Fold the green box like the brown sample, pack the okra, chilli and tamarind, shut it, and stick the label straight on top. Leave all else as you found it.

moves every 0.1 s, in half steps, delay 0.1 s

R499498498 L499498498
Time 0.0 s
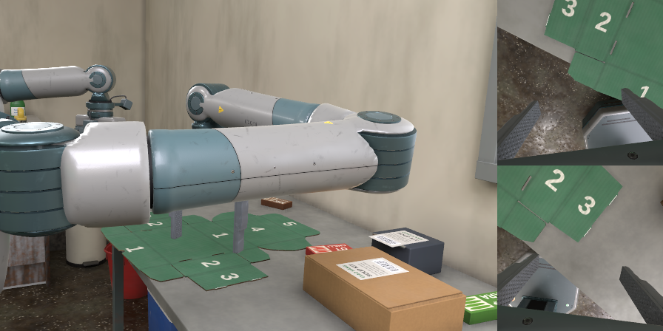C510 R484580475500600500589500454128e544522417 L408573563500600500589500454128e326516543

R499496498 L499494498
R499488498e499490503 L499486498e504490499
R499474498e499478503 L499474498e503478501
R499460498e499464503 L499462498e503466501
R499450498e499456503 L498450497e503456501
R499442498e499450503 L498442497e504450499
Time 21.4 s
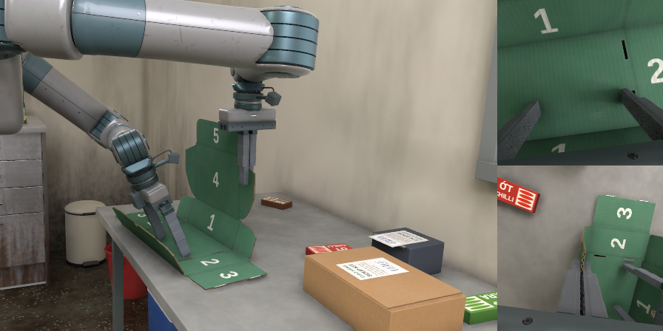C510 R499562532502600502415503447002e514485448 L460604539535591522554500416127e403542602

R428520454500498500500
R429530456503498493500
R436538459507500488500e500520478
R446540466508500487500
R467530479506500491500
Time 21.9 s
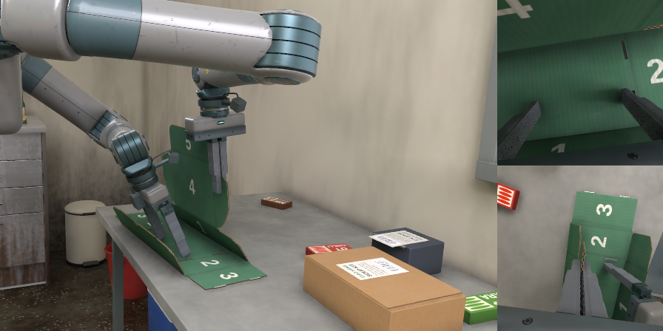C510 R485567523512599508416515447002e514489442 L460604539535591522554500416127e403542602

hold
hold
hold
hold
R521496513488500518500
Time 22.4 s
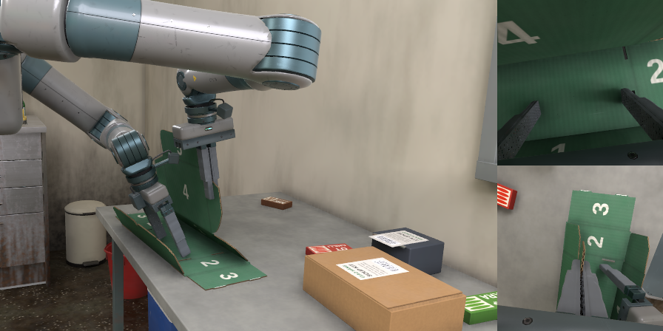C510 R483569521515598510417517447002e513490442 L460604539535591522554500416127e403542602

R545482528478500532500
R567474542473500542500
R572476546472500541500
R572480546475500538500
R569488543477500534500
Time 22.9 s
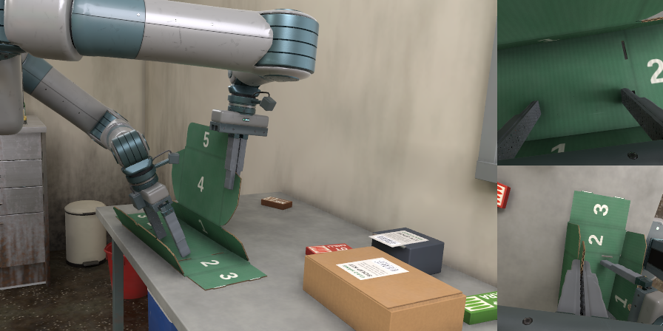C510 R497564530485598491417482447002e513487452 L460604539535591522554500416127e403542602

R567492542480500531500
R560498539480498528500
R555502535483498526500
R551506533484498523540
R543506529486500519540
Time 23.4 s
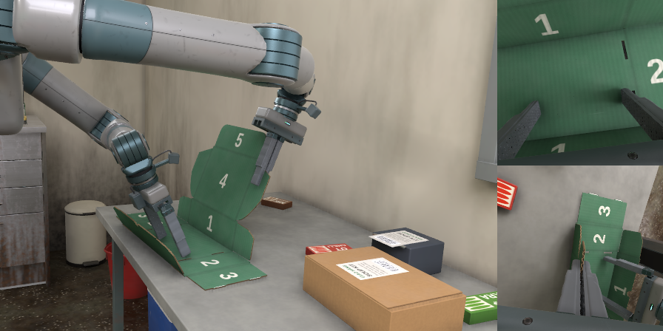C510 R511564539464590477424457451017e507491474 L460604539535591522554500416128e403542601

R537504526490500514540 L498518504498500501490
R534498501496500505538 L498500504
R537488468504498495500 L497474502500500500483
R541484436505498489500 L494436506501504502500
R540480420504500492493 L491398508502510506490e522442529
